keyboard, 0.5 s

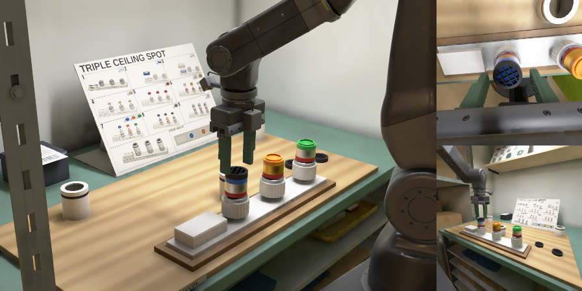R 43 418 994, 0 100 0, 66 0 75, 59. Base. Camera 574, 1 36 93, 100 -1 0

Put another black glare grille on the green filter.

> d43 r14 w83
